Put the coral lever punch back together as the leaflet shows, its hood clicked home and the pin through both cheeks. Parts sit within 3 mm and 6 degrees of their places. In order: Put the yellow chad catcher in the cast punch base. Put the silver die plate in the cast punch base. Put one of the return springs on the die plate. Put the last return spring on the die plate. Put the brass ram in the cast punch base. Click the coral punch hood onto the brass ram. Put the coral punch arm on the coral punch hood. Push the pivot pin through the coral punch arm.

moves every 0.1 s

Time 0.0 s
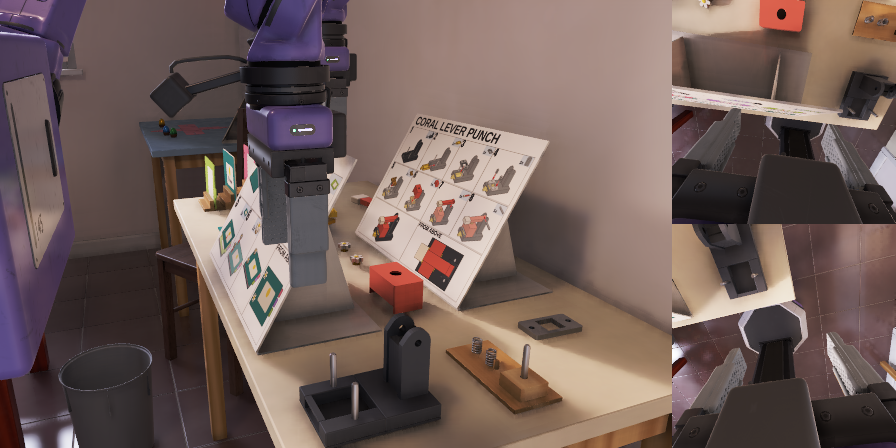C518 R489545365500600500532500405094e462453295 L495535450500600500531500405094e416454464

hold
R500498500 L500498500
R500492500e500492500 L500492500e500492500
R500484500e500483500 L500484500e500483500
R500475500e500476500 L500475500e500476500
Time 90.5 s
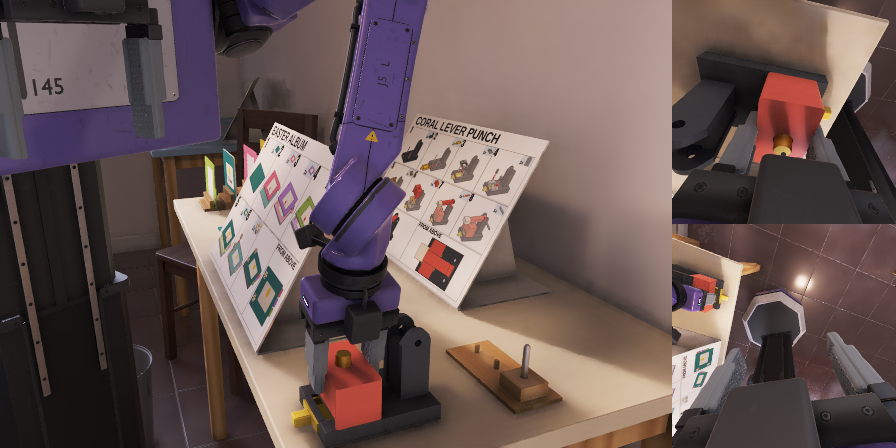C518 R454518353500600500437500422094e380426339 L501591391493598520407501464067e515466424

hold
hold
hold
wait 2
L499494500
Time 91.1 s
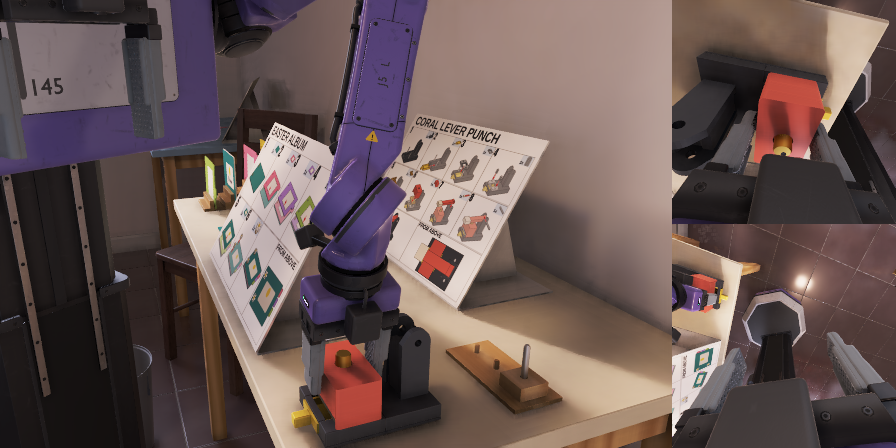C518 R454518353500600500437500422094e380426339 L501591391493598520407501464062e515467424

L500485501
L500476500
L500470500
L499472500
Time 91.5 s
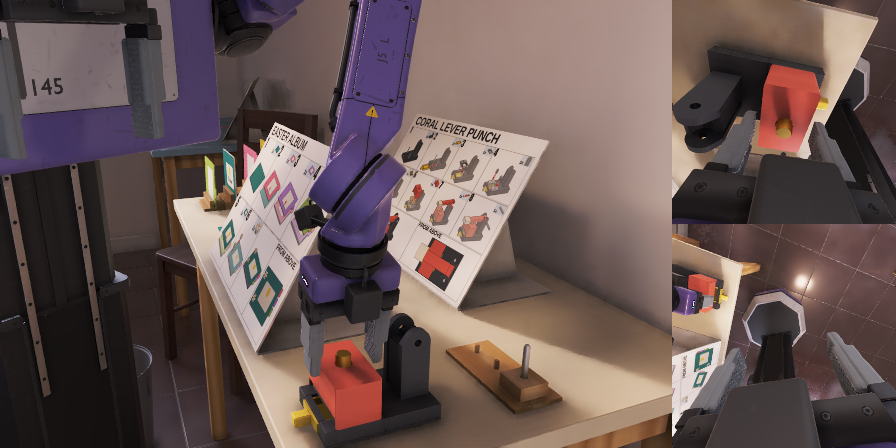C518 R454518353500600500437500422094e380426339 L501584391493598519407501464062e514461426

L500478500
L500487500
hold
L500498500
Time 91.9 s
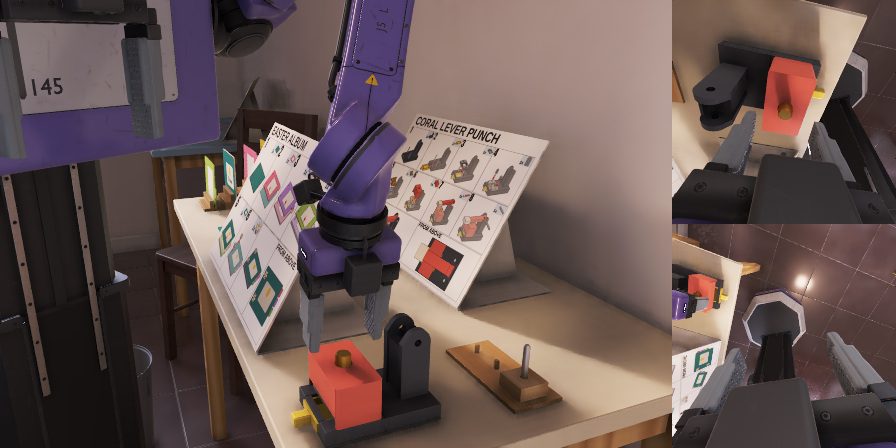C518 R454518353500600500437500422094e380426339 L501578391494598520407501464062e513457429

hold
hold
R500491494e495504493 L503489505500501500485
R501484485e490510485 L508478512500502500500
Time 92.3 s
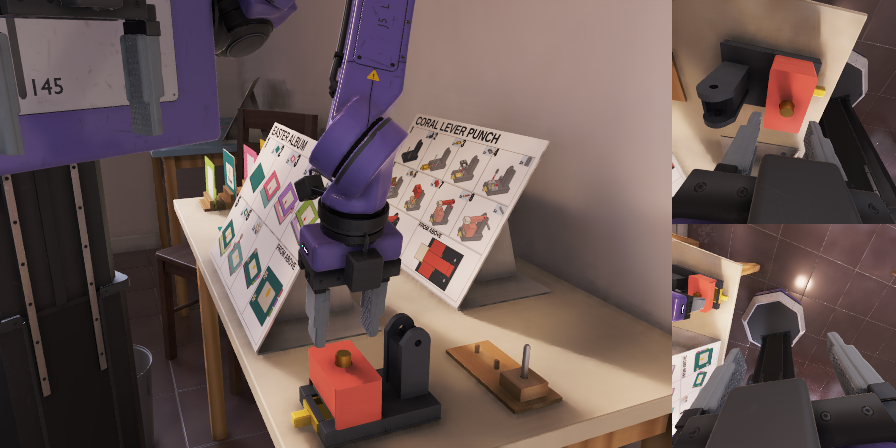C518 R454517352500600500437500422094e379426338 L501576392493598520406501465047e514456429

R504485465e488523466 L520471528501504500500e509480536
R506493447e490537451 L530472544504506500500e512480547
R508502434e492548444 L539476556506508501500
R509509429e495545454 L543480561507510501500
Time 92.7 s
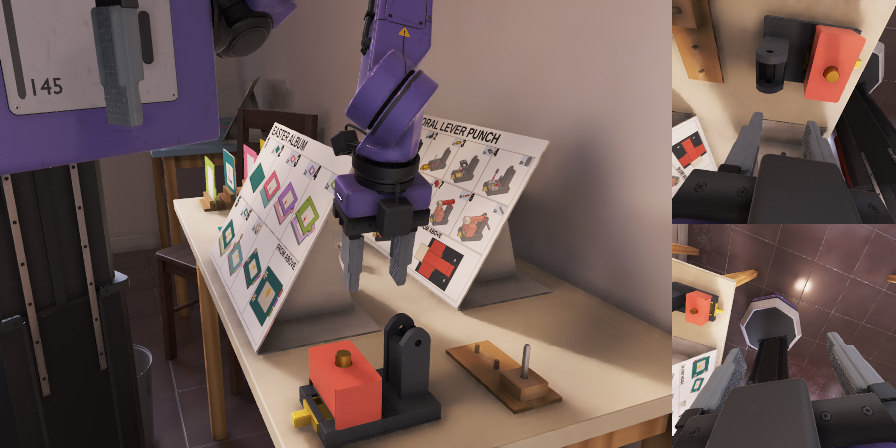C518 R456514334500600501437501422094e375437324 L512567407495597524404502472047e517449444

R507511434e498533470 L544483563507511502500
R505511443e500521483 L543484565508512502500
R504508458e502513490 L543484566508512502500
R503505471 L544484566508512501500
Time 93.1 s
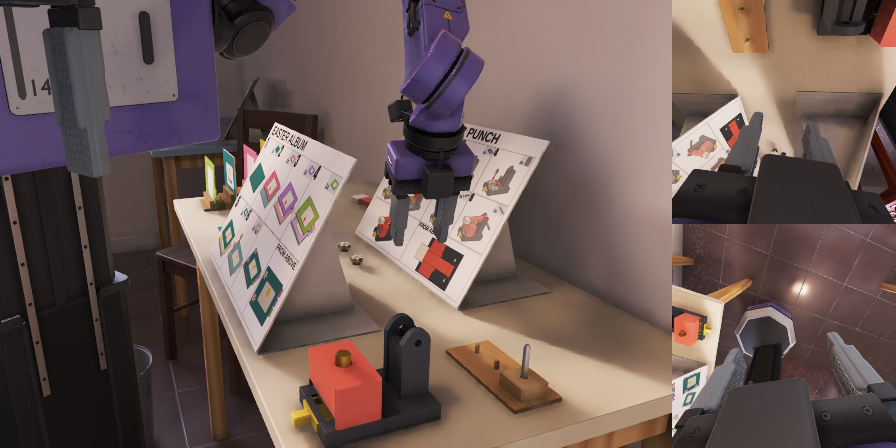C518 R457518315500600501437501422094e375447315 L528561429497595532401501486047e520446464

R502502484 L545484565508511501500
R501501493 L544484564508510501500
L540485558506507501500e493500541
L535487551504505501500e493502537
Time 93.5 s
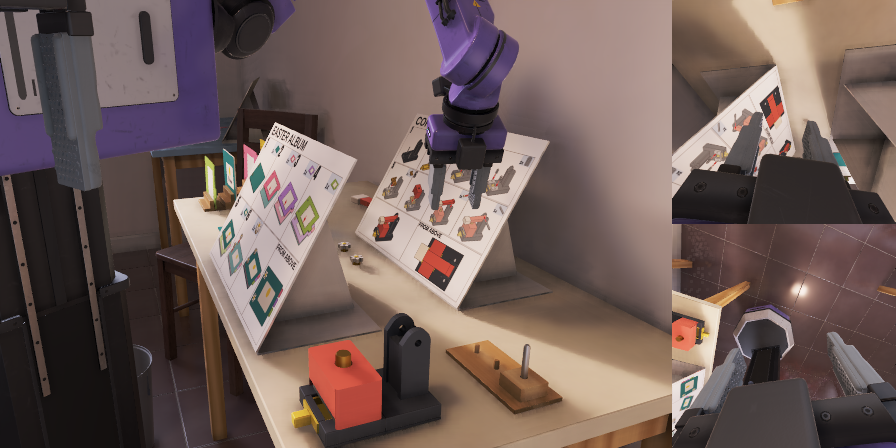C518 R458518312500600500437500422094e375448314 L543555450499592538400500497047e518445480

L527490540e494503528
R500500500 L519493528e495501518
L511496516e497501509
hold
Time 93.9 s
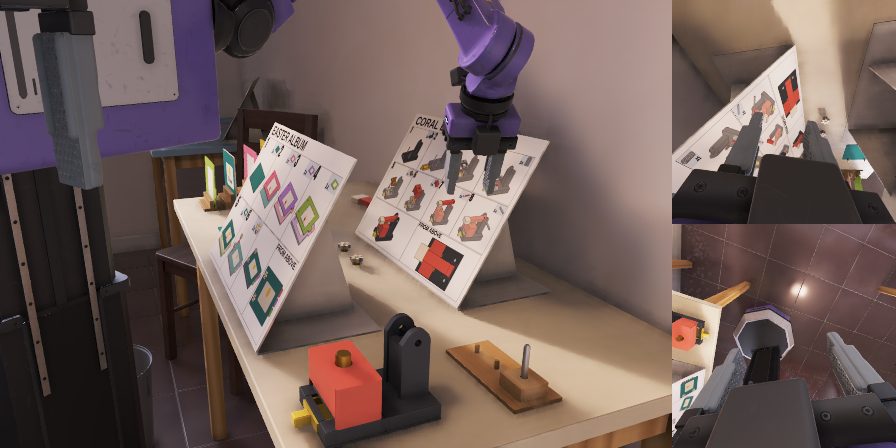C518 R458518312500600500437500422094e375448314 L550553459499592539400500498047e516446489

hold
hold
hold
B500500501
B500500508
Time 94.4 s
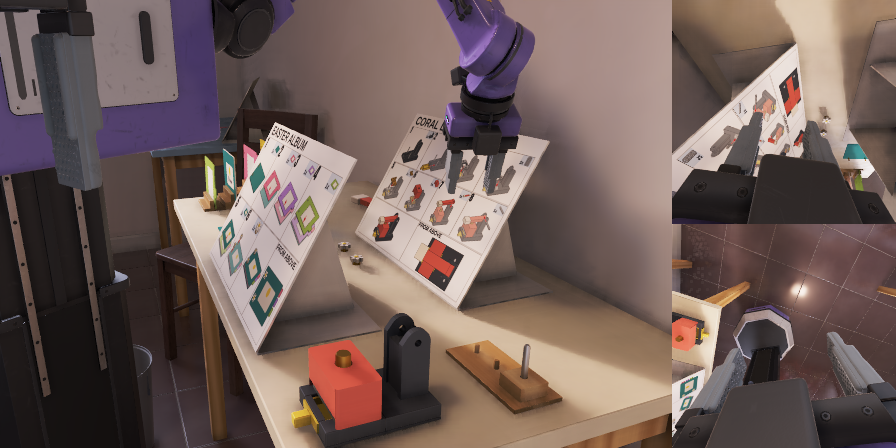C518 R458518312500600500437500422094e375448314 L550553459499592540400500498047e516446489

B500500521
B500500536
R502499502 L500500502 B500500549
B500500559
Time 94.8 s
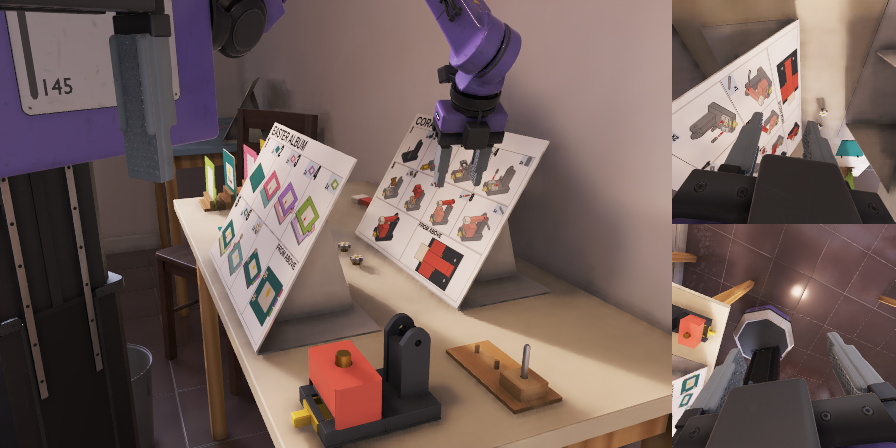C518 R469518317500600500445500417094e387448311 L546553472495592540401500489047e510446499

L500501502 B500500567
L499501501500499500500 B500500572
R500500500 L499500501 B500500573
B500500571
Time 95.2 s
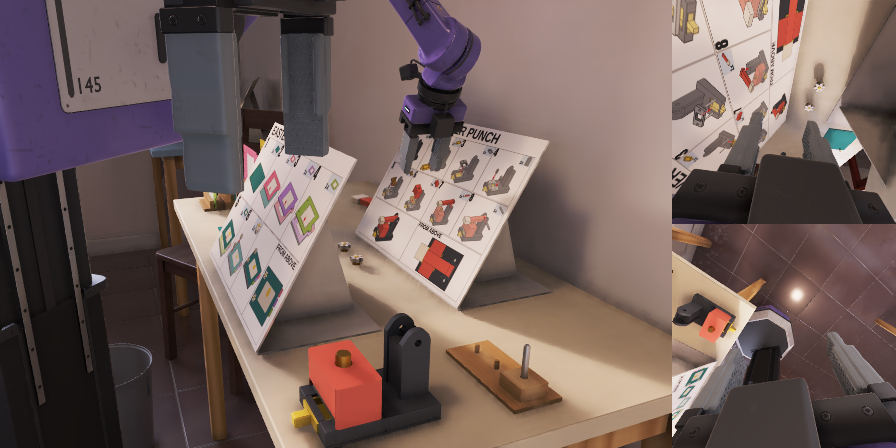C518 R492518333500600500464500407094e413448309 L535553500487592538405500468047e494446518

B500500565
B500500557
R499500499 B500500546
B500500533
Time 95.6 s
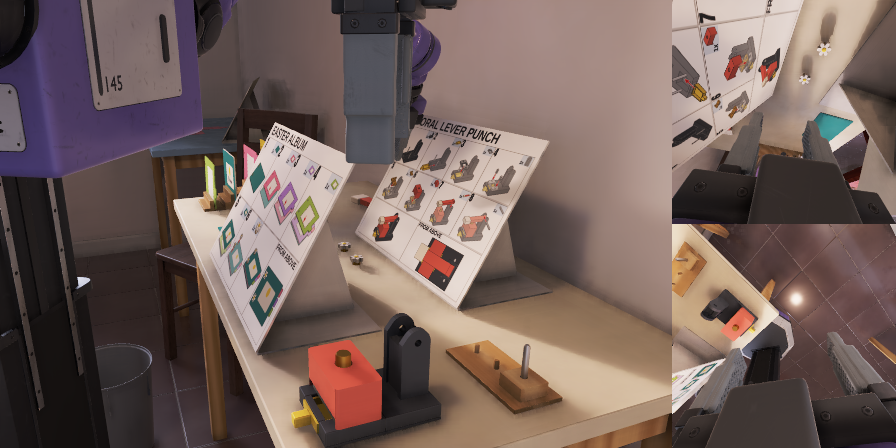C518 R508518349500600500481500402094e434448312 L521553522480592535413500451047e477446532

L500499498 B500500519
R499500498 L501499498
R499500498 L501500498501501500500
hold
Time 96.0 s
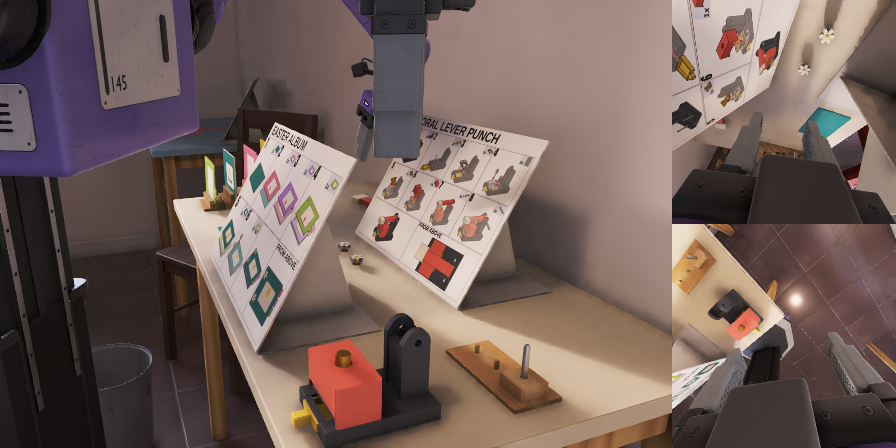C518 R511518352500600500484500401094e438448313 L518553525479592534414500449047e474446534

L500500499
hold
hold
hold
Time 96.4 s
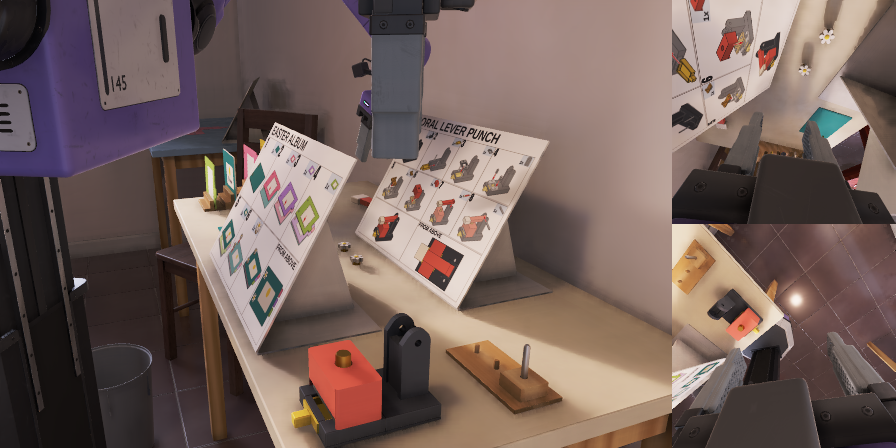C518 R511518352500600500484500401094e438448313 L518553525480591535414500449047e474446533

hold
L500487500
L500473500500501500500
L500454502e474481498
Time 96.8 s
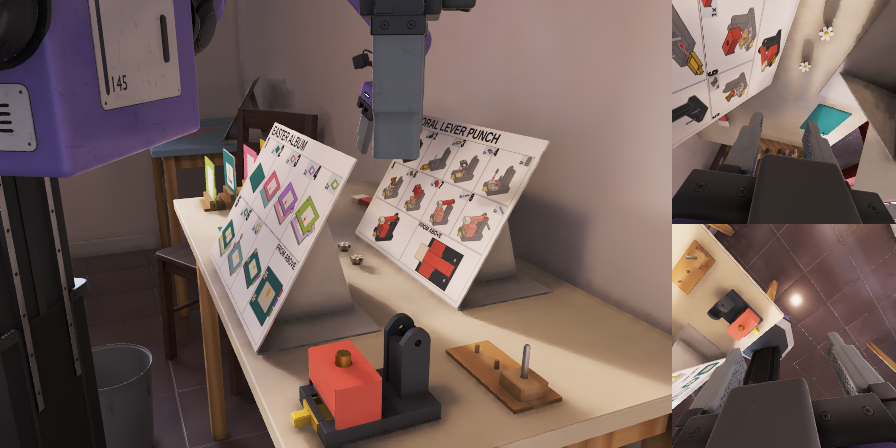C518 R511518352500600500484500401094e438448313 L518548525480592535413500450047e472443533

L500444508e468480499
L503447526e471474488
L506459547e481470472
L509474563e492478475
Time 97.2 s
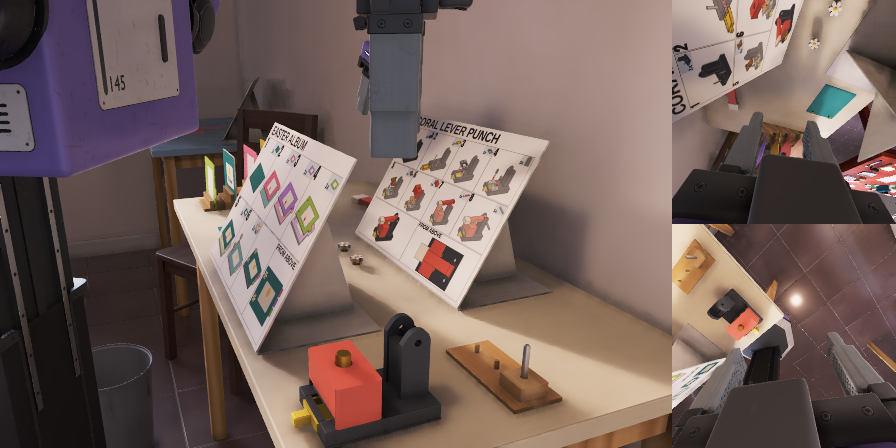C518 R510518351500600500484500401094e438448313 L519531535480592535413500450047e462435530

L511485571e502489483
L511494574e512498489
L510498575e521502489
L510500575e526508491
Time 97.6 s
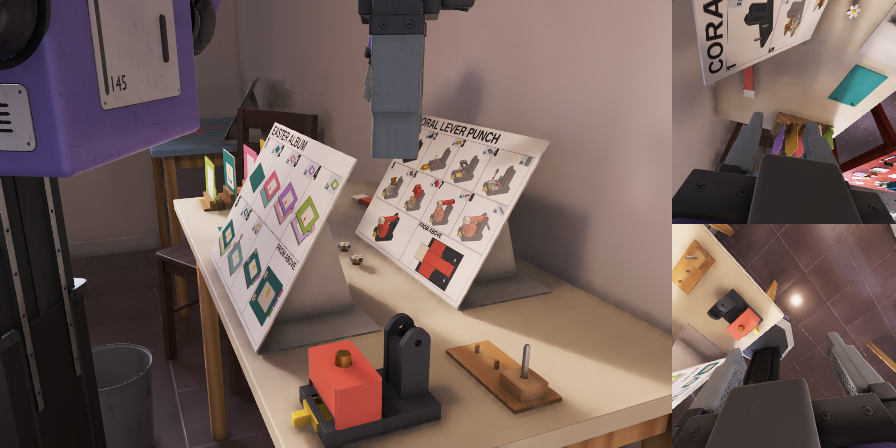C518 R511518352500600500484500401094e438448312 L523528561479592534414499450047e465433525

L511499574e524515503
L511502574
L510507573
L509521570501501500500
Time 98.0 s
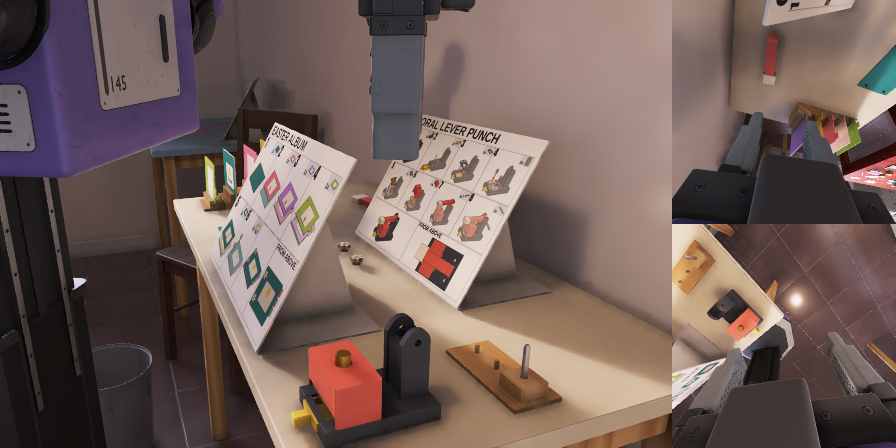C518 R511518351500600500484500401094e438448312 L528529586480592534413499450047e473440529

L508535564
L506551549
L504563533
L502571518
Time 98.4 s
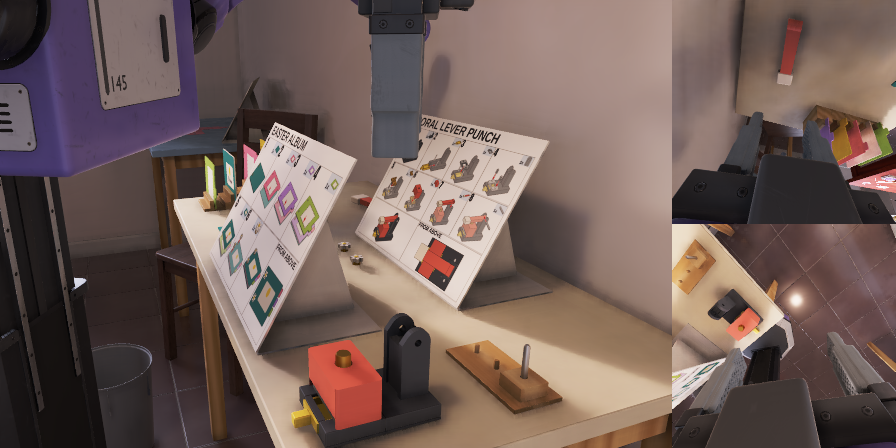C518 R511518352500600500484500401094e438448312 L530547602479592535413499450047e480457538

L500574508501501499500
L499575502
L499575500
L499569500
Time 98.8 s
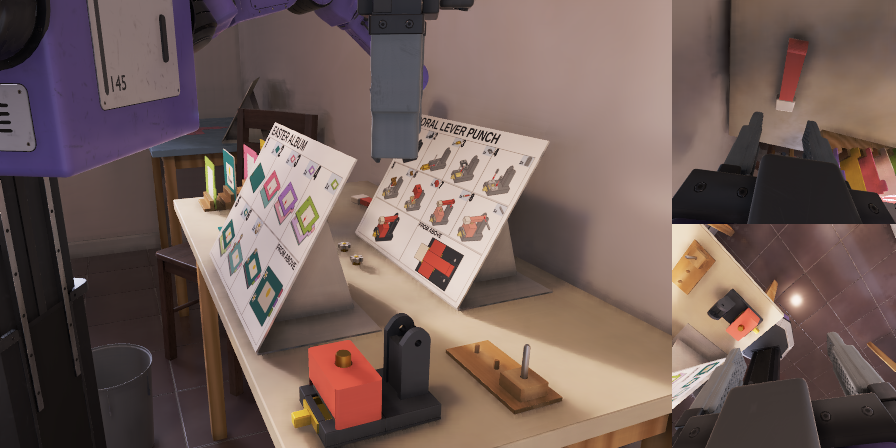C518 R511518352500600500484500401094e438448312 L531573604480591535413499451047e487474540

L499561500
L499546500
L499532499
L499518499
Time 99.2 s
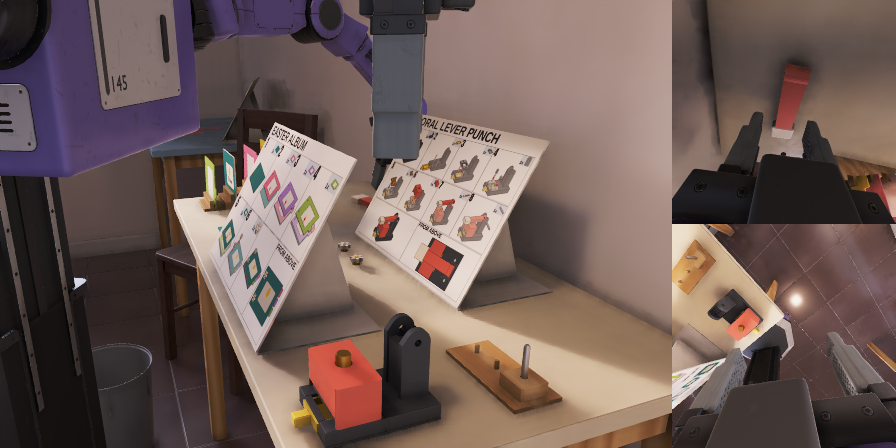C518 R511518352500600500484500401094e438448312 L531588604480591535413500451047e490488540

hold
hold
hold
L495506505500499500500
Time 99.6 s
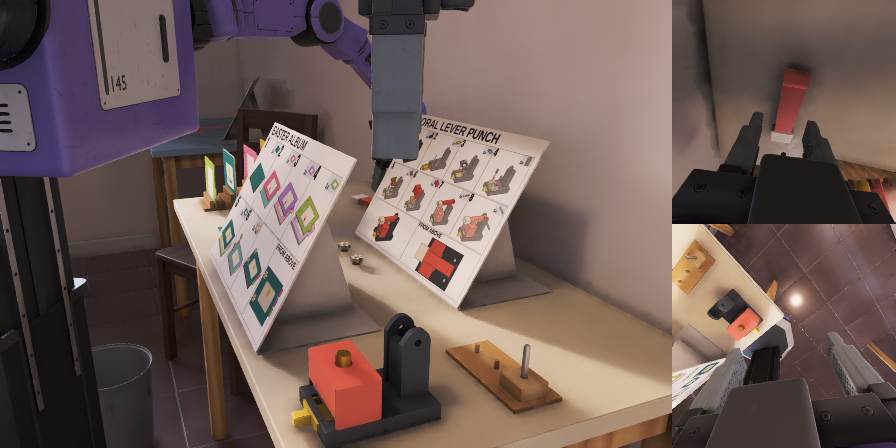C518 R511518352500600500484500401094e438448313 L530589604480591535413500451047e490489540

L491513510
L487520514500498500500
L486522515
L489521511
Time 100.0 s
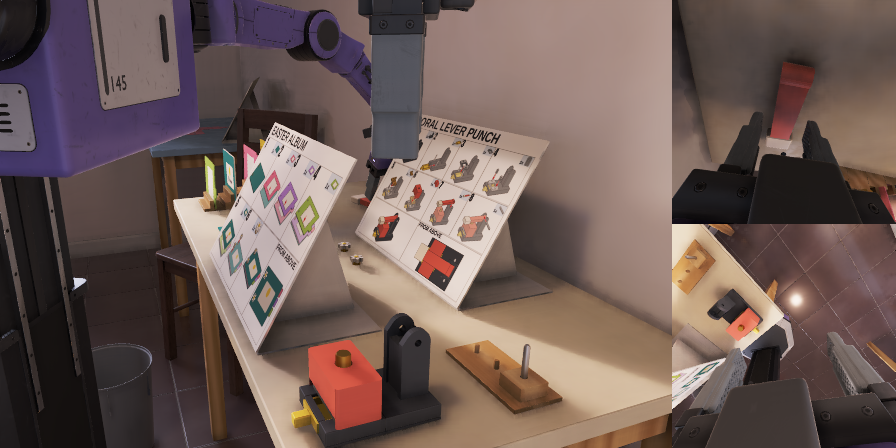C518 R511518352500600500484500401094e438448313 L526596608479591535414500449047e489497541

L493518507
L497515503
L499513501
L500509500
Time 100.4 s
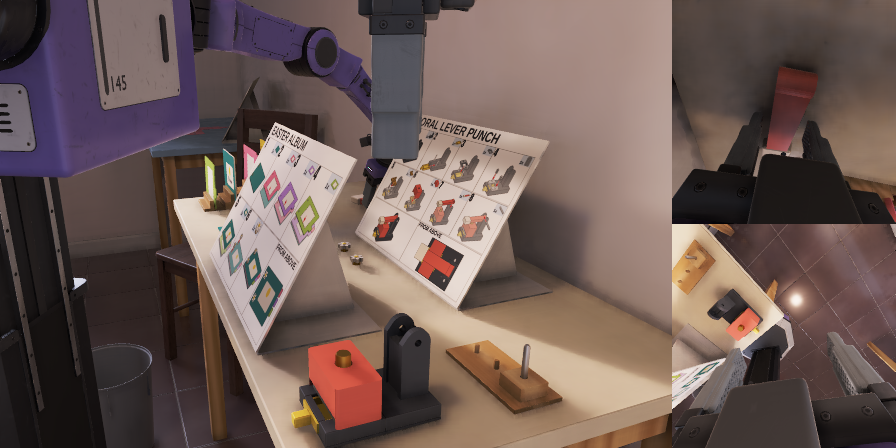C518 R511518351500600500484500401094e438448313 L525601610479591535414500449047e488504540

hold
hold
hold
L500499500500500500460
L500499500500500500460
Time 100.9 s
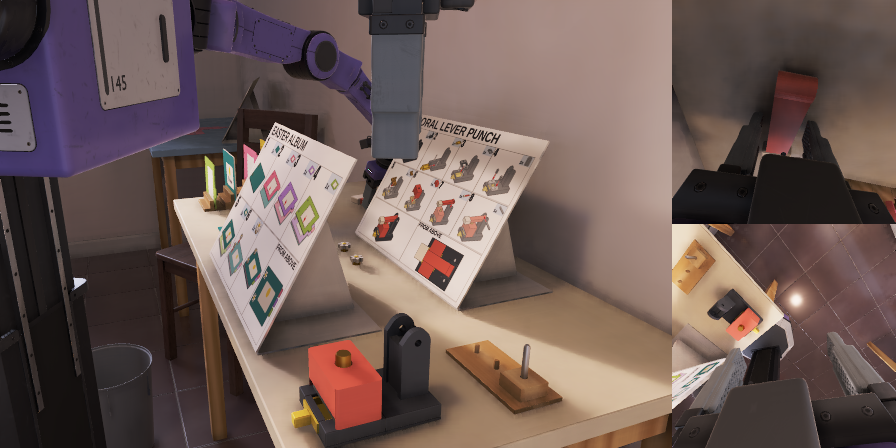C518 R511518352500600500484500401094e438448313 L525602609480591535414500449043e488505540

L500500500500499500460
L500500500500499500490
L500499500500500500490
L500495500500500500490
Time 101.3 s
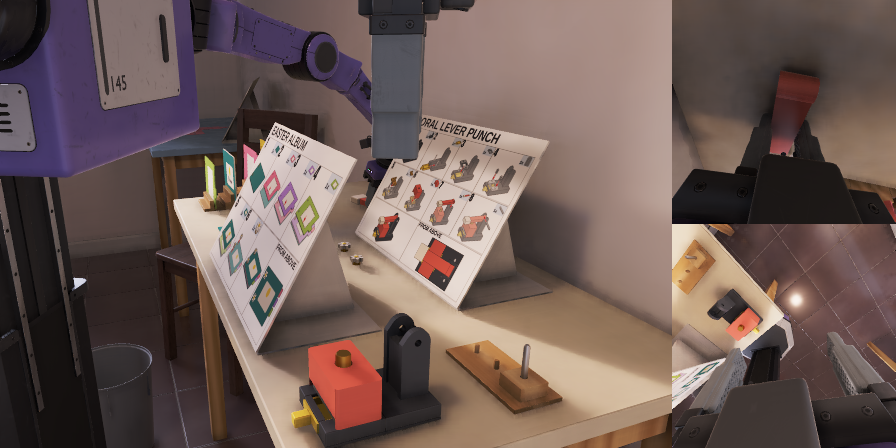C518 R511518352500600500484500401094e438448313 L525602609479591535414500449028e488506540

L500489500
L500483500
L500480500
L499481500
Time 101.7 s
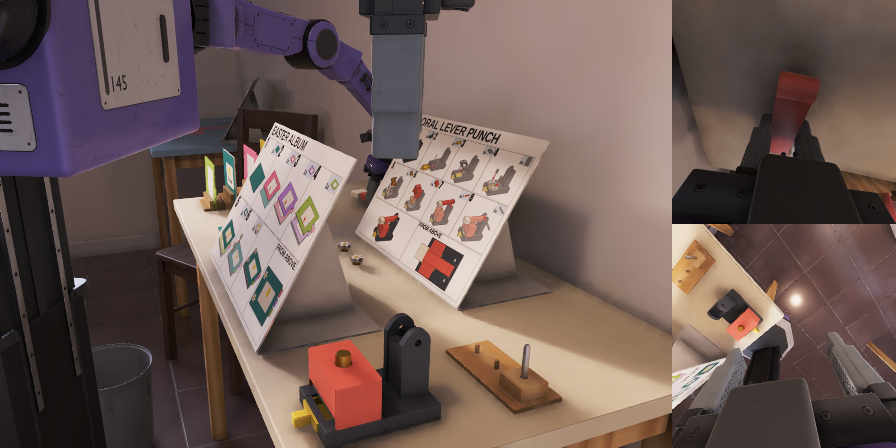C518 R511518352500600500484500401094e438448313 L525597610480591535414500449028e488499541

L499485500500500500500
L499491500
hold
hold
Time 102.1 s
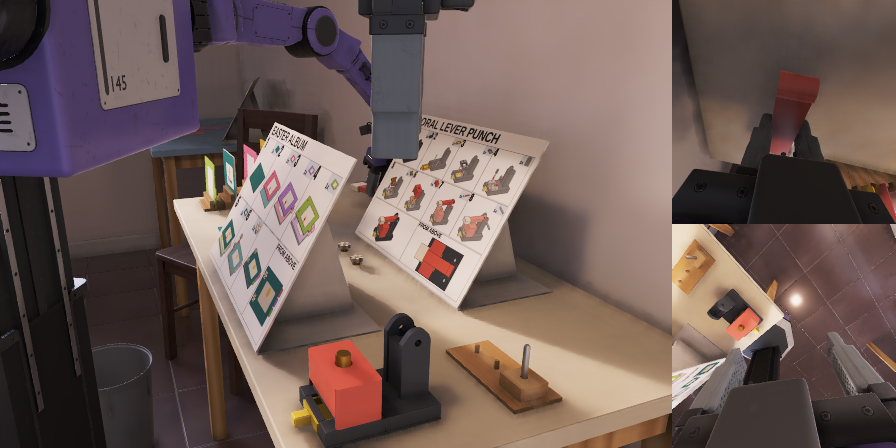C518 R511518352500600500484500401094e438448313 L525593610480592535414500449028e488495542

hold
L501487497500498500500
L502472494500496499500
L504453489499492497500e493454505
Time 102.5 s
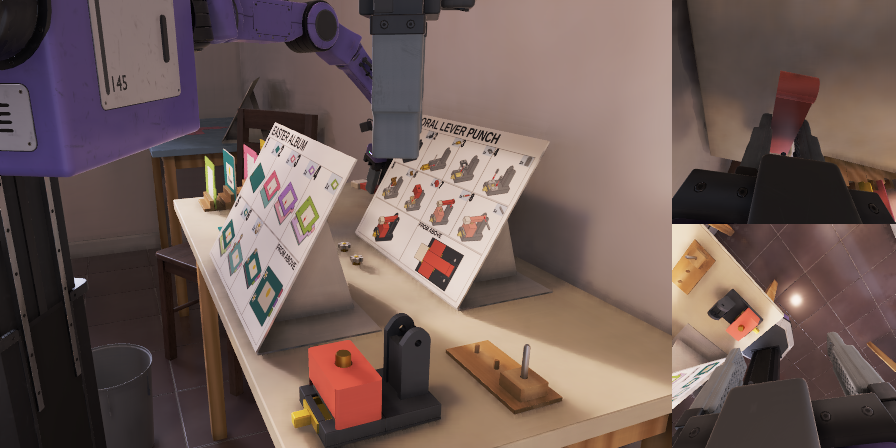C518 R511518352500600500484500401094e438448313 L526590609480592534415501447028e487490542

L505440483499488496500e490445503
L506431479501484495500e488439497
L507428477503482493500
L507427477505480491500
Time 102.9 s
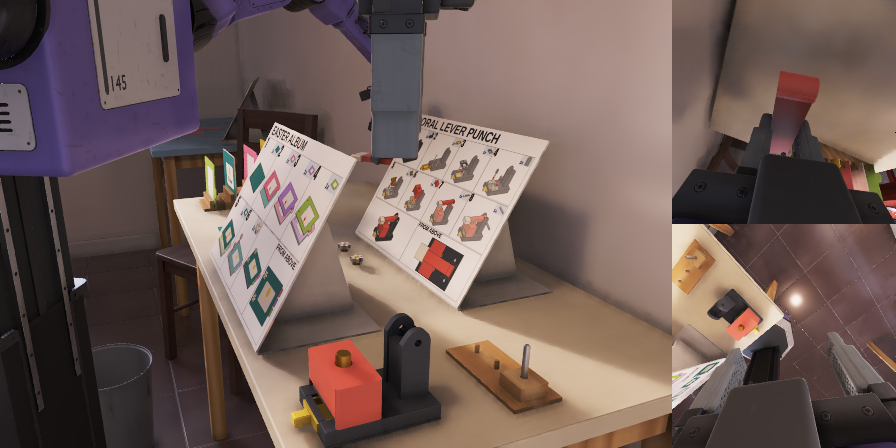C518 R511518352500600500484500401094e438448313 L528568602481593532425507434028e484470542

L508427477505479489500
L508427476505478487500
L509428473505478485500
L512433466505477484500
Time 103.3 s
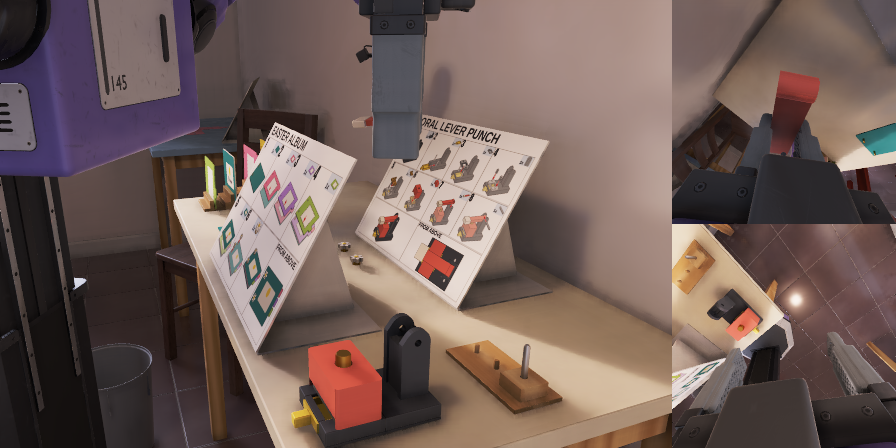C518 R511518352500600500484500401094e438448313 L531542594488593533447522418028e478449533

L516440458503477483500
L519451447501477482500
L522462438498478481500
L523476431495479481500
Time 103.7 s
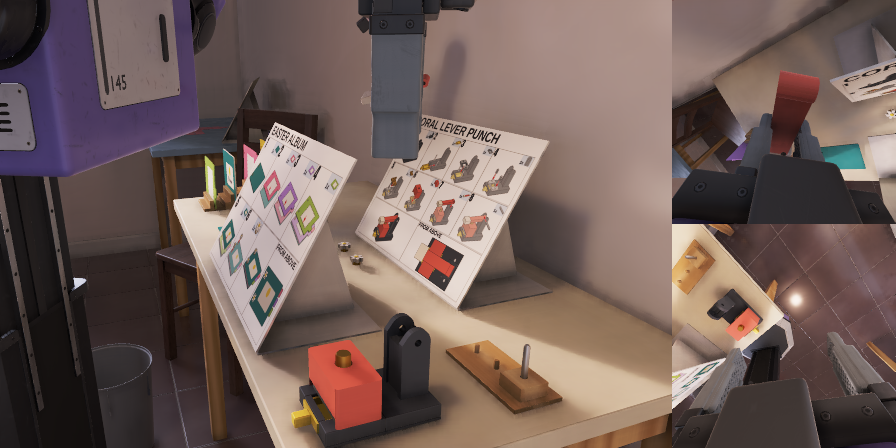C518 R511518352500600500484500401094e438448313 L537524577499594534477533408028e473434519

L523486427493480481500e488479466
L522494425490481482500
L521498423488482483500
L518500421485484485500
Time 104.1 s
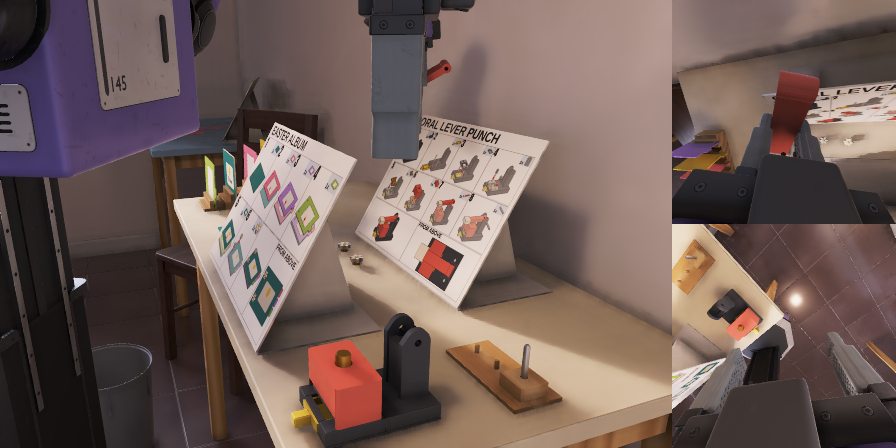C518 R511518352500600500484500401094e438448313 L544520551514596525506525403028e469427507

L515500420483485487500
L512500419481487490500
L510500418480489492500
L506500418481492496500
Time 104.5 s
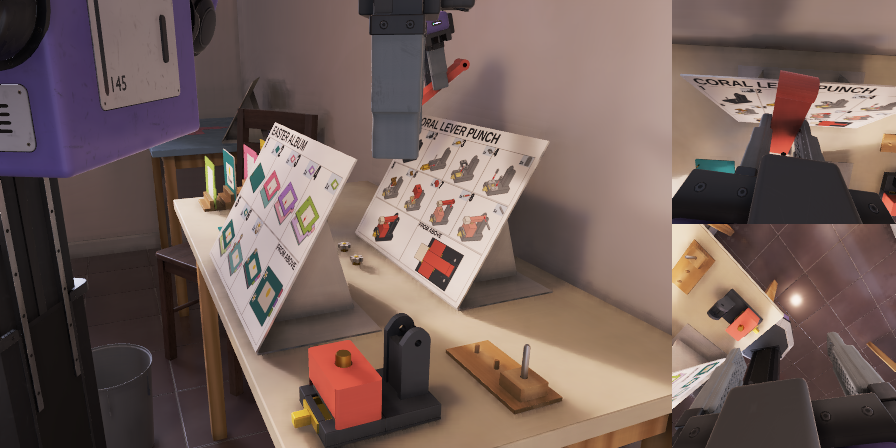C518 R511518351500600500484500401094e438448313 L548520523524597508525502403028e465424501

L502500418481494499500
L498500419483498501500
L495499419485501503500
L490500419487503506500
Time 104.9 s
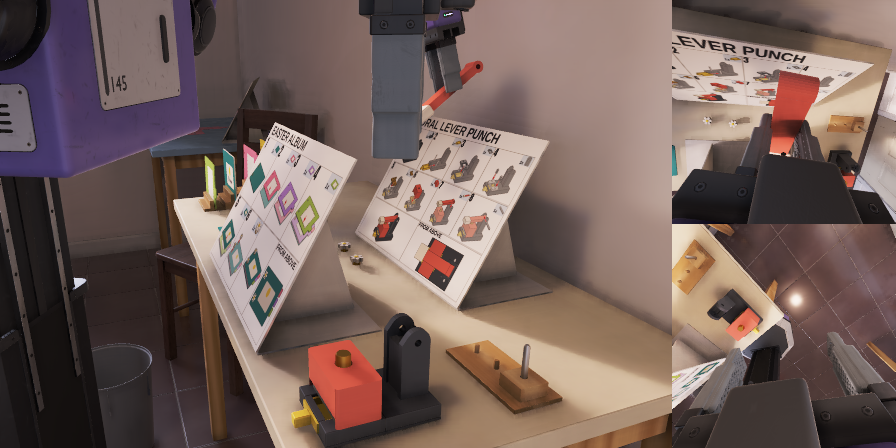C518 R511518352500600500484500401094e438448313 L548520495523597490530483406028e464423497

L487500420488504508500
L483500421489504510500
L480500422490503512500
L476500423492503515500
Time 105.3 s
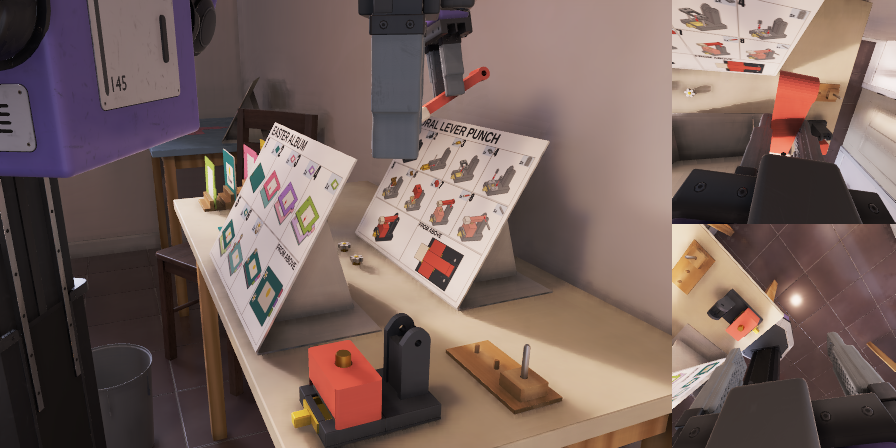C518 R511518352500600500484500401094e438448313 L542520467512597477528475408028e465423492

L473500424494503516500
L470500425496502517500
L468500426498501517500
L466503428500501517500
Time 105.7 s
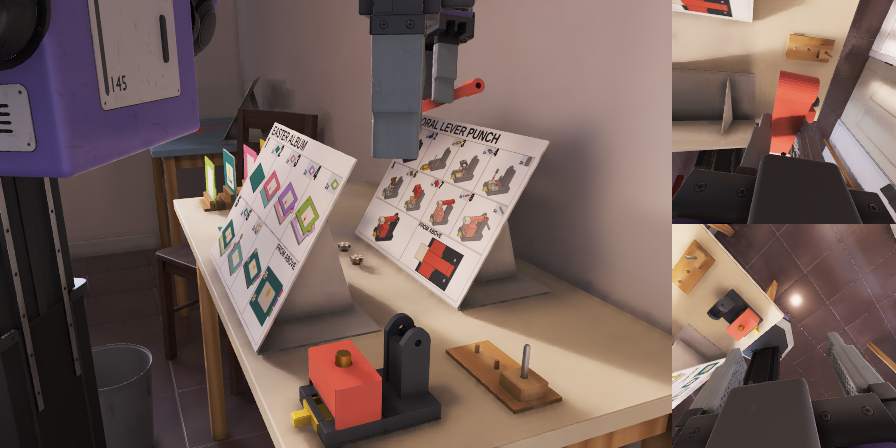C518 R511518352500600500484500401094e438448313 L532520441492596473531476408028e469425483

L464507430502501517500
L464516433504501516500
L465526436505501515500e520521464
L468538442506500513500e527528469
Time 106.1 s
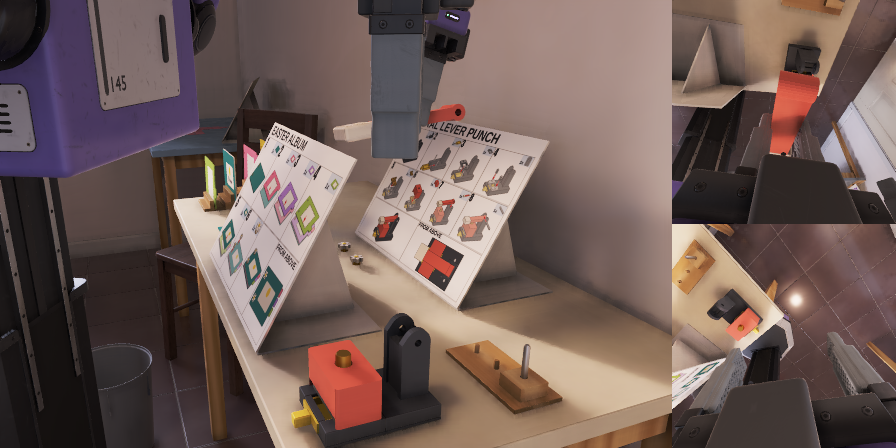C518 R511518351500600500484500401094e438448313 L519525418474594478534488407028e473430470

L470547448506500511500e533534474
L475556457505500508500e537540480
L478562463504500506500e540546486
L481566467e538550488
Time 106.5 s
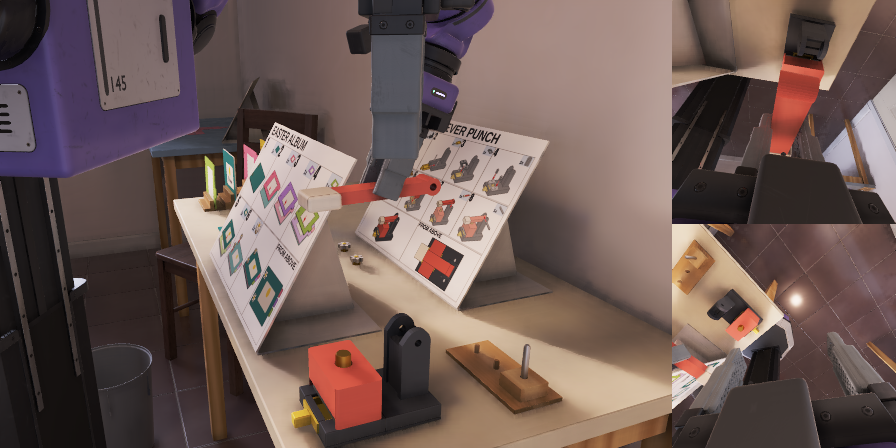C518 R511518351500600500484500401094e438448313 L510543403464592486534499406028e486443462

L483566470e532551487
L486561474e525548487
L488553479e520544491
L492541486e516536496
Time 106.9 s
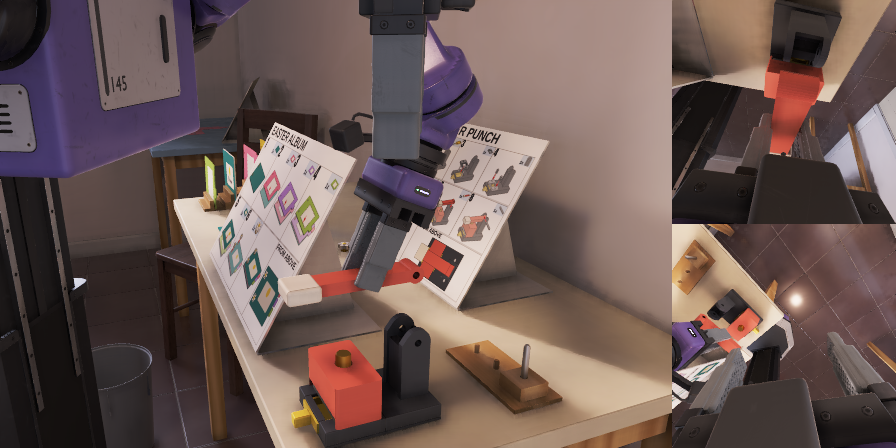C518 R511518351500600500484500401094e438448313 L505565394463592487534501406028e495460457

L495529492e511526498
L498516497
hold
hold
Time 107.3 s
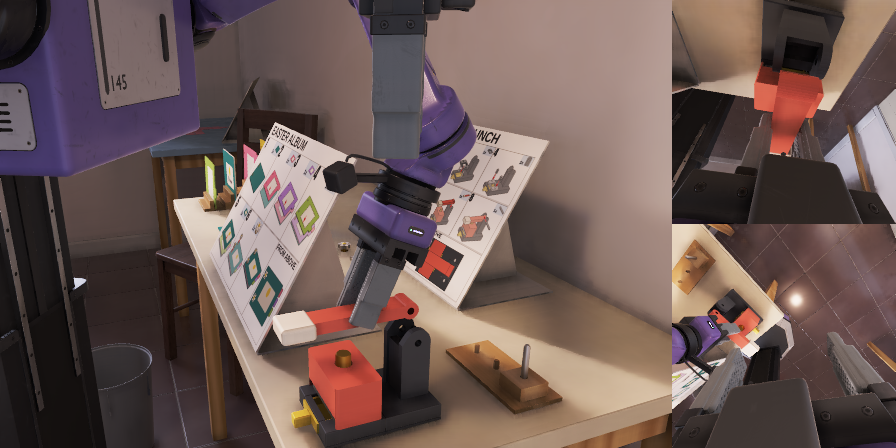C518 R511518352500600500484500401094e438448312 L504573392463592486535500406028e498467457

hold
hold
L502501500505499503500e501510495
L504503500509499505500e502519492
